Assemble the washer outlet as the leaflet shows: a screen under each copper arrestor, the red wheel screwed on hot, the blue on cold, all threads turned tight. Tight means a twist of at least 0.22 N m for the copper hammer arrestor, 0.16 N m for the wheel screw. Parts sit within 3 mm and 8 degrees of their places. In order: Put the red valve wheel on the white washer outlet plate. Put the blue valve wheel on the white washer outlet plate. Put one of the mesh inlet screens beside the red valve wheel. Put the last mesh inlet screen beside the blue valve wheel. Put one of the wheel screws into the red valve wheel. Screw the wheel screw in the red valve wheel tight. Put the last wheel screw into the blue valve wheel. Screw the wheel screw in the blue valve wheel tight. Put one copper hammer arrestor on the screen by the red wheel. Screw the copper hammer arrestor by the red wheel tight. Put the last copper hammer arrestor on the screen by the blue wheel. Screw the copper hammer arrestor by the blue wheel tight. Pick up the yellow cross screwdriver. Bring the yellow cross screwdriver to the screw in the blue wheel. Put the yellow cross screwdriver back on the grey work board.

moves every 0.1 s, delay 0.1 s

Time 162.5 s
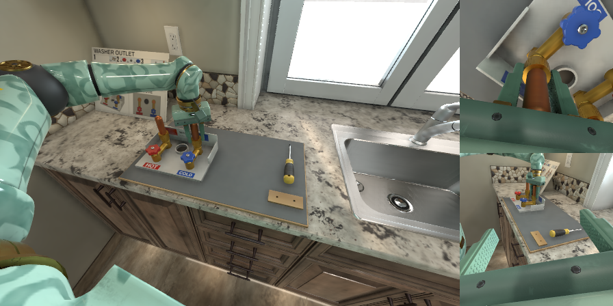C543 R594551266423508563559469575110e609596187 L474596365500600500406500465044e416532322

L499501500500437499500
L499501499500438500500
L500500499500437500500
L500499499500437500500
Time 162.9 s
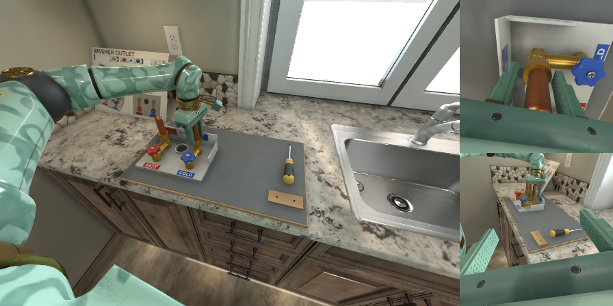C543 R594551266423508563559469575110e609596187 L473596365500600500469500405044e415534322

L500499500500437499500
L500500500500438499500
L500500500500437499500
L499500499500437500500
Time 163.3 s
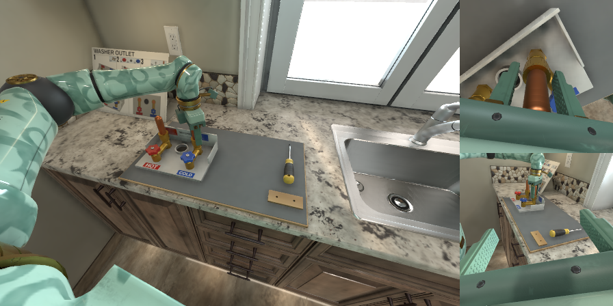C543 R594551266423508563559469575110e609596187 L474596365500600500554500416044e415537322

L499500499500437500500
L500500499500438499500
L500500500500437499500
L500500500500437500500
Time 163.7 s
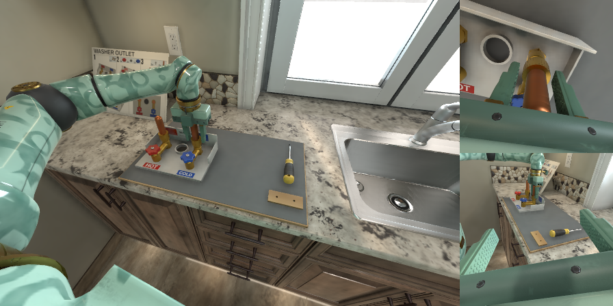C543 R594551266423508563559469575110e609596187 L473596365500600500600500491044e415541322

L500500499499437500500
L500499499499438499500
L500499500500438499500
L499500500500438500500
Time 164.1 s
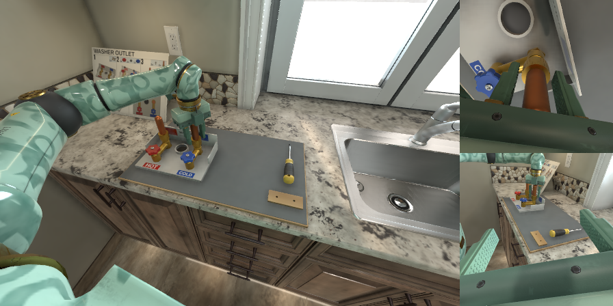C543 R594551266423508563559469575110e609596187 L473596365500600500569500572044e415544322

L500500499500437500500
L500500499500437500500
L500500499500442500500
L500500499499463499500
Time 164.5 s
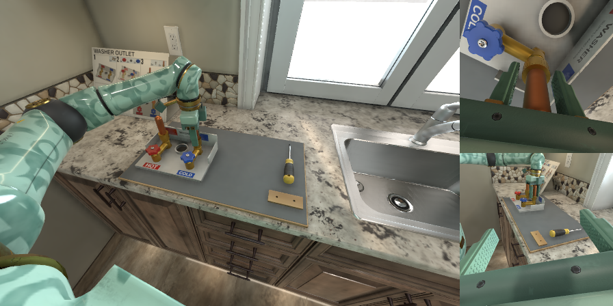C543 R594551266423508563559469575110e609596187 L473596365500600501486499599044e416548322

L500500500500485499500
L499500500500497500500
hold
L500499500
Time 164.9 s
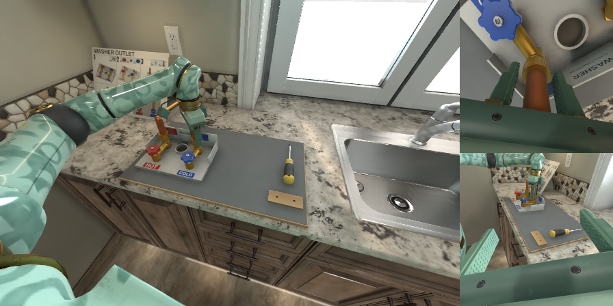C543 R594551266423508563559469575110e609596187 L473596365500600500454500589044e416550322

L500499500500505500460
L500499500500525500460
L500500500500548500460
L500500500501560500500
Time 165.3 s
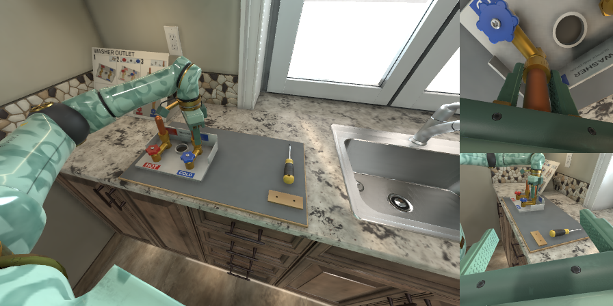C543 R594551266423508563559469575110e609596187 L473596365500600500467500594034e416549322

L500500500501562501500
L500499500501562501500
L500499500501563501500
L500499500501563500500
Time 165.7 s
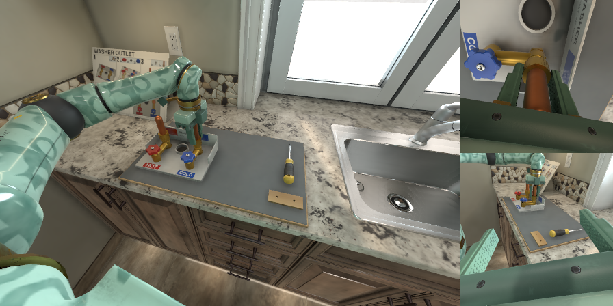C543 R594551266423508563559469575110e609596187 L473596365500600500551500586034e415545322

L500499500501563500500
L500499500501563500500
L500499501501562501500
L500499501501562501500
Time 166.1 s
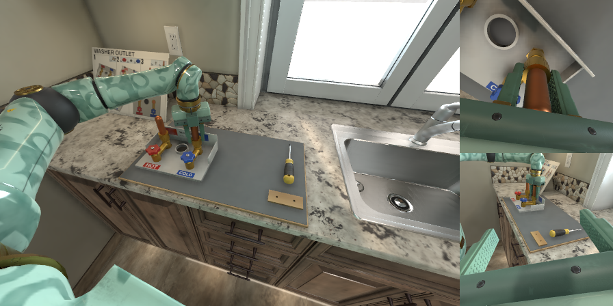C543 R594551266423508563559469575110e609596187 L473596365500600500599500513034e415541322

L500499501500563501500
L500499500500563500500
L500499500501563500500
L500499500501563500500
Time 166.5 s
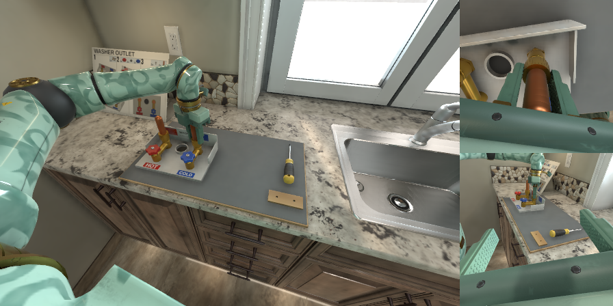C543 R594551266423508563559469575110e609596187 L473596365500600500572500431034e415538323

L501499500501563501500
L501499500501563501500
L501499500501562501500
L500499500500562501500
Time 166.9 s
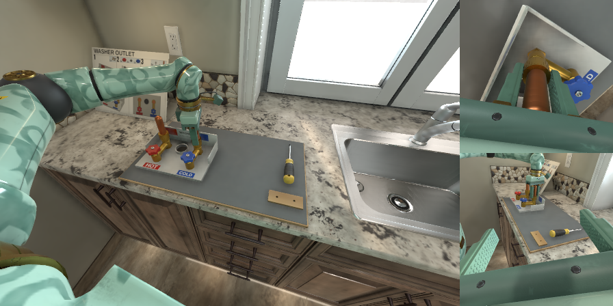C543 R594551266423508563559469575110e609596187 L474596365500600500490500400034e415535322

L500499501501563501500
L500499501501563501500
L500499501501559501500
L500499501500538500500
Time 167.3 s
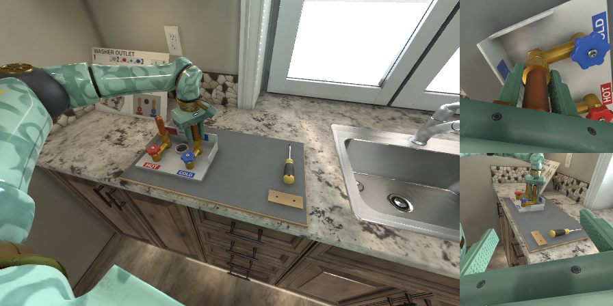C543 R594551267423508563559469575110e609596187 L473596365500600500416500445033e416532323

L500499501500515500500
hold
hold
L500500500500500500500
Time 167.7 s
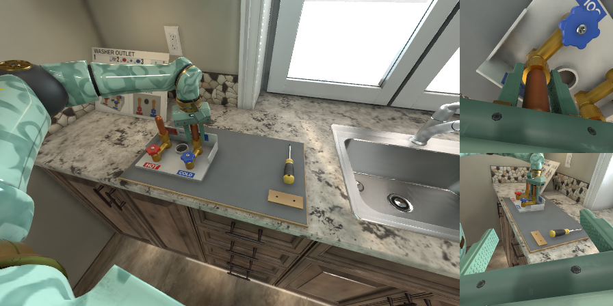C543 R594551266423508563559469575110e609596187 L473596365500600500403500477033e416532322

hold
hold
hold
L500500500500500500500
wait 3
L500500500500495500511
L500499501501474500500
L500499501500451500500
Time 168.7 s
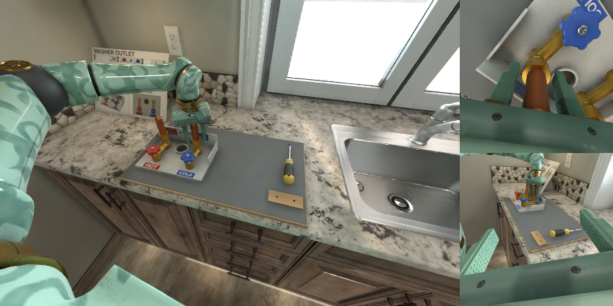C543 R594551266423508563559469575110e609596187 L473596365500600500404500471044e416532322

L500499500500440499500
L500499500500438499500
L500499500500437499500
L500500500500437500500
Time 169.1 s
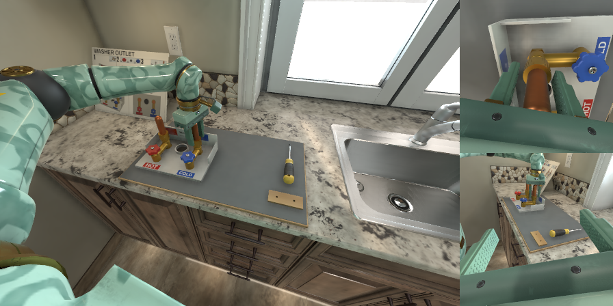C543 R594551266423508563559469575110e609596187 L473596365500600500458500409044e415534322

L500500499500437500500
L500500499500438499500
L499500499500438499500
L499500500500438499500
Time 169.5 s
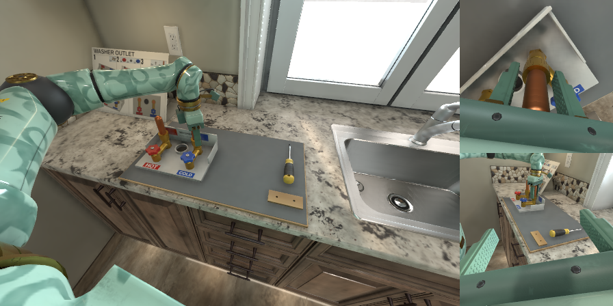C543 R594551266423508563559469575110e609596187 L474596365500600500545500411044e415537323

L500500500500437500500
L500499500500437500500
L500499499500438499500
L500499499500437499500
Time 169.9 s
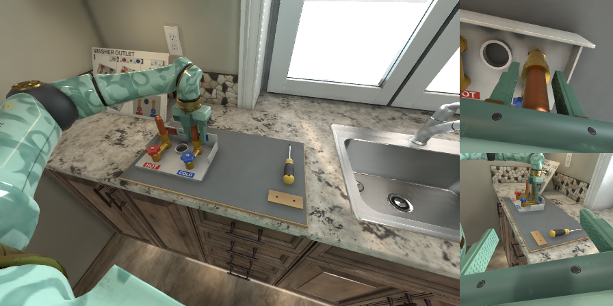C543 R594551266423508563559469575110e609596187 L473596365500600501598500479044e415540323

L500500499500437499500
L500500499499438499500
L500500500500438500500
L500500500500437500500
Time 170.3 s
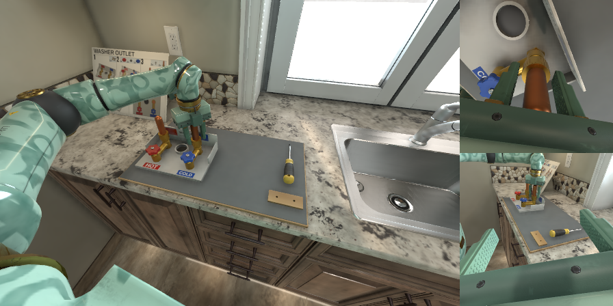C543 R594551266423508563559469575110e609596187 L473596365501600500577499564044e415543322

L500500499500437500500
L500500499500438499500
L500500500500438499500
L500500500499441499500
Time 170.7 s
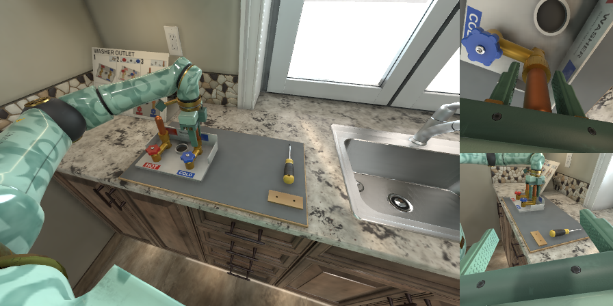C543 R594551266423508563559469575110e609596187 L474596365500600501498499600044e415547322

L500500499499462500500
L499499499500486500500
L499499500500498500500
hold
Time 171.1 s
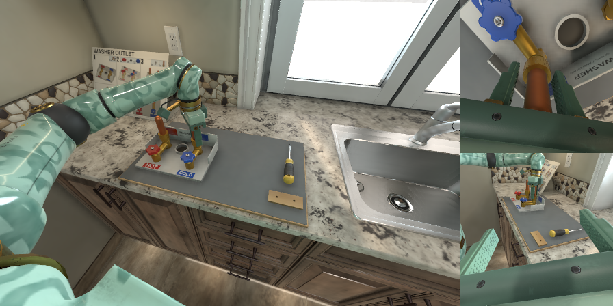C543 R594551266423508563559469575110e609596187 L473596365500600500455500589044e416550322

L500500500
L500500499500504500460
L500500499500522500460
L500499500501542500460
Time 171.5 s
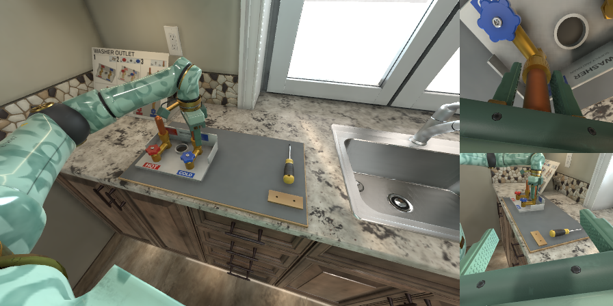C543 R594551266423508563559469575110e609596187 L473596365500600500459500591034e416550322

L500499500501552500500
L500499500501554500500
L500499500501554501500
L500499500501554501500
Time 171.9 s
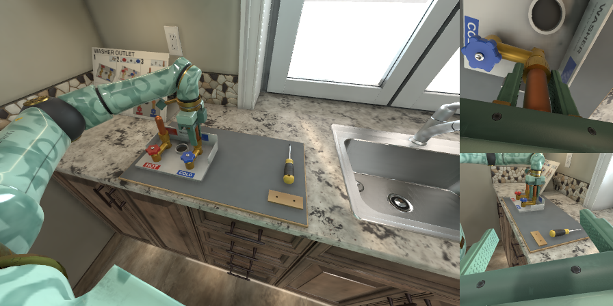C543 R594551266423508563559469575110e609596187 L474596365501600500531500595034e415547322

L500499500501554501500
L500499500501555500500
L500499500501555500500
L500499500501554500500
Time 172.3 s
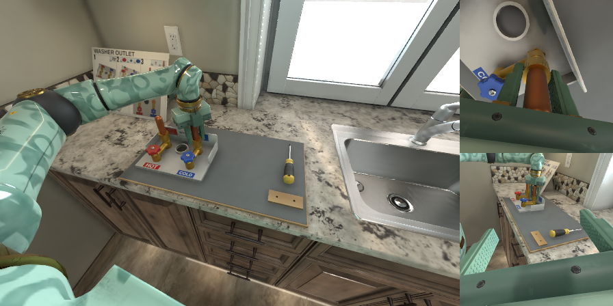C543 R594551266423508563559469575110e609596187 L473596365500600500589500546034e415543322

L500499500501554501500
L500499500501555501500
L500499501500555501500
L500499501500554501500
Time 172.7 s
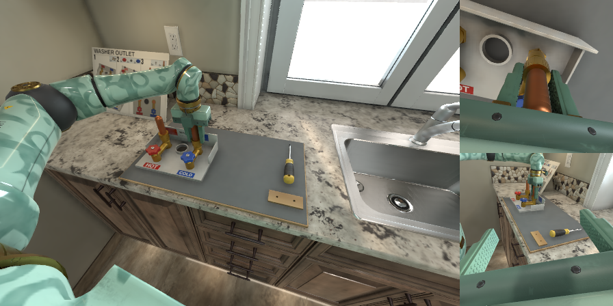C543 R594551266423508563559469575110e609596187 L473596365500600500595500470034e415540322

L501499501501555501500
L501499501501555501500
L501499500501554500500
L501499500501555500500
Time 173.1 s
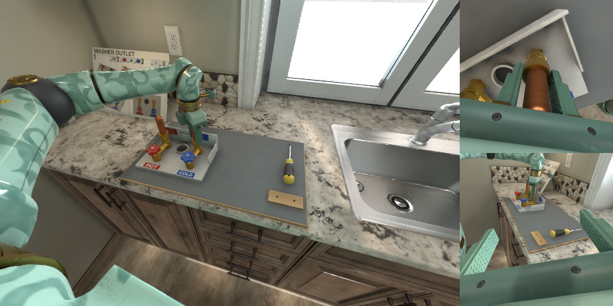C543 R594551266423508563559469575110e609596187 L474597365500600500547500412034e415537323

L501499500501554501500
L501499500501554501500
L501499500501555500500
L501499500501553500500
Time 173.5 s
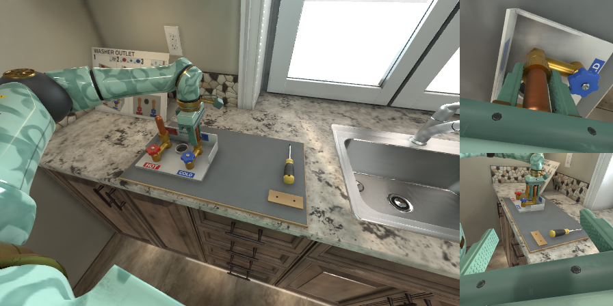C543 R594551266423508563559469575110e609596187 L473597365500600500471500404034e416535322

L501499500501543500500
L501498500501533500500
L501499500501528500500
L500499501501526500500
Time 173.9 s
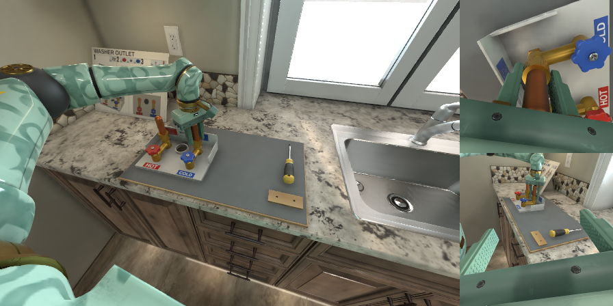C543 R594551266423508563559469575110e609596187 L473597365500600500423500436034e416533323

L500499501501519500500
L500500500500494500500
hold
hold
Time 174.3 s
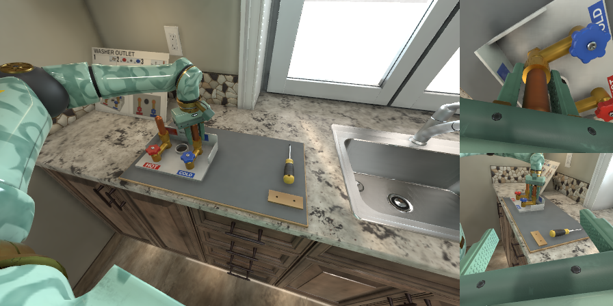C543 R594551266423508563559469575110e609596187 L473597365500600500418500443034e416532322

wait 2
L501499500500505500500
L501499500500510500500
L501499500500510500500
hold
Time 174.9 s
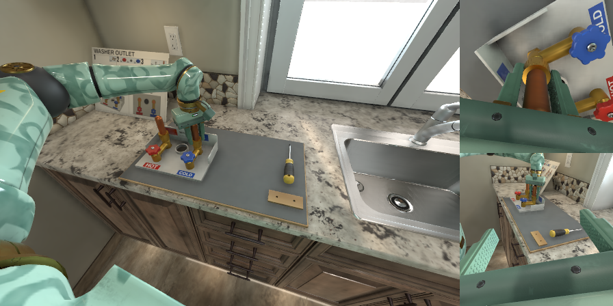C543 R594551266423508563559469575110e609596187 L473597365500600500415500447034e416532323

hold
L500499501500502500520
hold
hold
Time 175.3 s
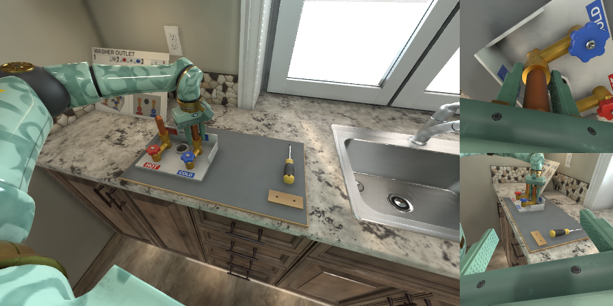C543 R594551266423508563559469575110e609596187 L474597365500600500413499450051e416532323

hold
hold
hold
L500498500
L500493499
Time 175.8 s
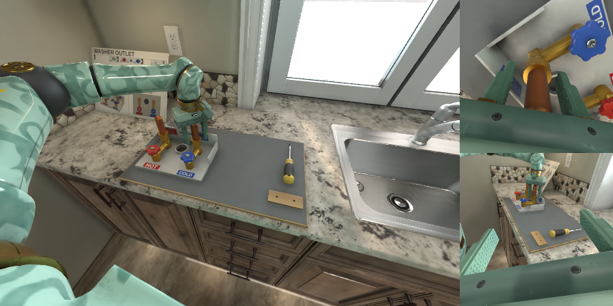C543 R594551266423508563559469575110e609596187 L474596365500600500413499451054e416532323

L500485499
L500474499501501499500
L500464500502503499500
L501454499504505499500
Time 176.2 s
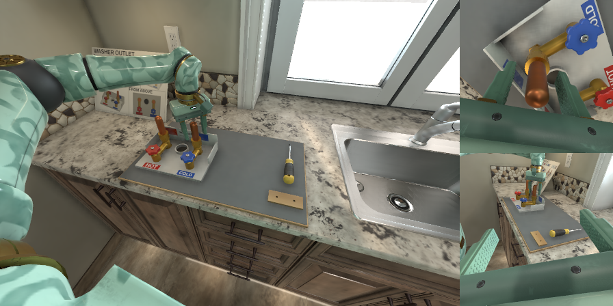C543 R594551266423508563559469575110e609596187 L474589365500600501412501452054e416529322

L503448498505507499500
L512449495506509499500
L523457491507511499500
L537477487508511499500
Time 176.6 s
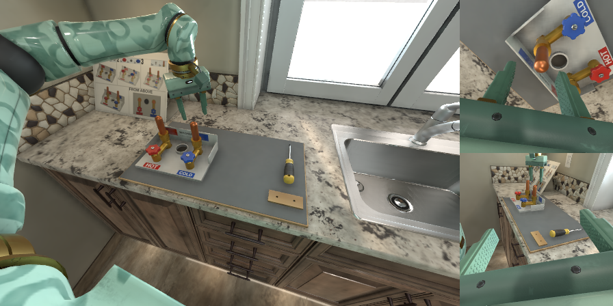C543 R594551267423508563559469575110e609596187 L477569364503600508408506462054e415520320

L546498484509512499500
L548514483509512500500
L548521483509513500500
L547525483510513500500
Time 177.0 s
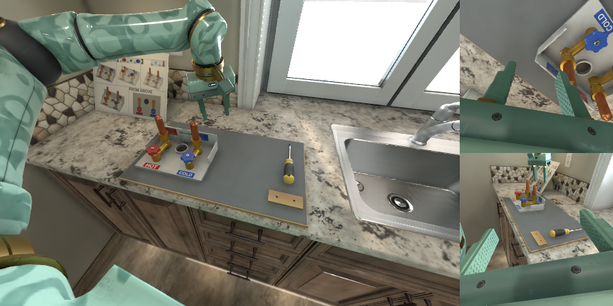C543 R594551266423508563559469575110e609596187 L495568358505598520403509480054e422518322

L546525482510513500500
L546525483510512501500
L546525483510512501500
L546525483510512501500
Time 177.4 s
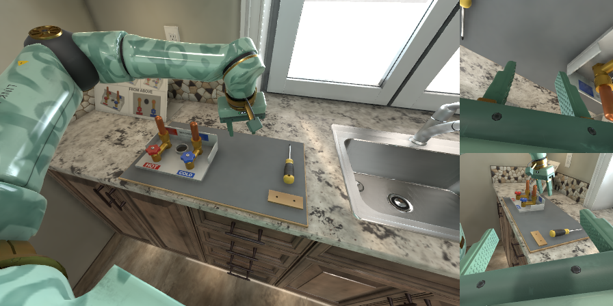C543 R594551266423508563559469575110e609596187 L514579351509594533400509499054e436521326

L546525483510512502500
L545525483509511502500
L545524483509510502500
L543524484508508502500
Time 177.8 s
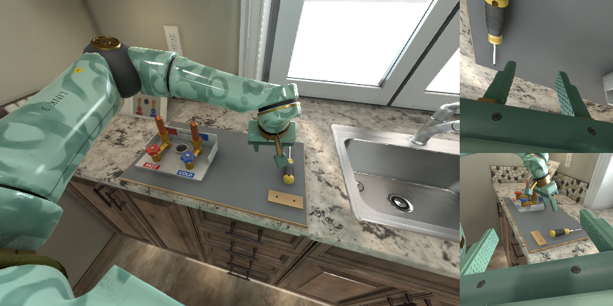C543 R594551267423508563559469575110e609596187 L533589344512589543402505516054e454524327

L541522485507507502500
L534518488505505501500e535515492
L526514490504504501500
L514508495
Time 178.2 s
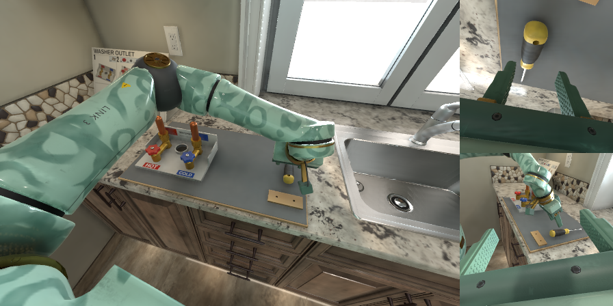C543 R594551266423508563559469575110e609596187 L549598338514585550403501526054e472529324

L505503498
hold
hold
hold
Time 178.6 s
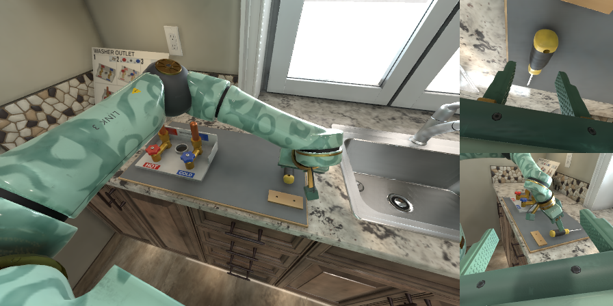C543 R594551266423508563559469575110e609596187 L551599337514585551404500527054e476531323

hold
L498508502
L497516504500501500500
L498522506
L500523506
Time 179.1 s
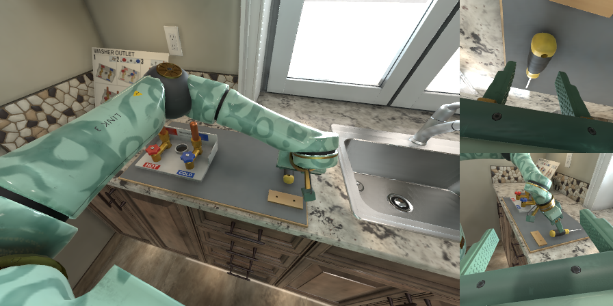C543 R594551266423508563559469575110e609596187 L551603338514585551404500527054e476533323

L501520505
L501515503
L500508502
hold
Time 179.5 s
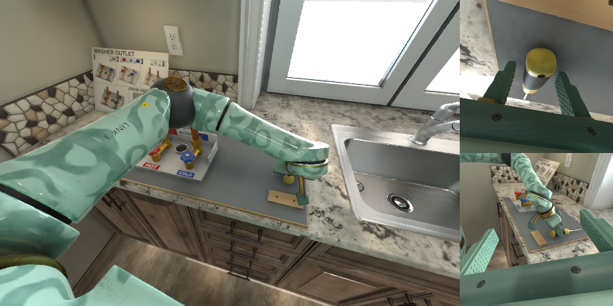C543 R594551266423508563559469575110e609596187 L551611340515585551404500528054e476539323

hold
hold
L500499500500500500460
L500499500500500500460
